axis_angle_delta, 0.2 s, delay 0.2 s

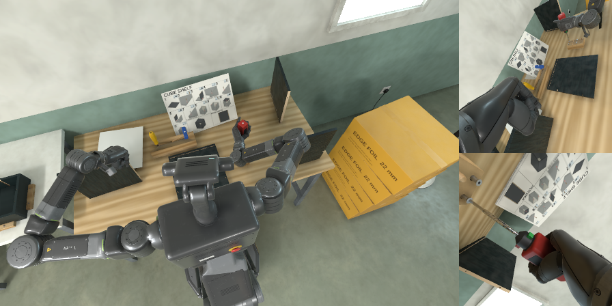R 506 -344 970, 49 -87 2, 87 49 0, 0, tips 16 33 121, 22 53 123, 5 44 119, -12 48 119, -27 93 108. L 375 270 1122, 0 0 -100, -71 71 0, 0, tips 21 -44 80, 17 -48 125, 6 -44 74, -10 -40 67, -22 -39 59. Base. Camera -232 -8 2033, 49 -15 -86, -32 -95 -2

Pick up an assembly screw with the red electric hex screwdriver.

right position: -0.1 0.1 -0.6; rotation: 0.82 0.56 0.12 0.3; thumb: 0.0 2.9 -1.1; index: -0.3 -1.9 -0.9; ring: 0.1 -0.5 -0.2; little: 0.1 0.1 -0.1
left position: -0.1 0.1 0.0; thumb: 0.0 0.0 0.0; index: 0.0 0.0 0.0; middle: 0.0 0.0 0.0; ring: 0.0 0.0 0.0; little: 0.0 0.0 0.0
base: 0.0 0.0 0.0
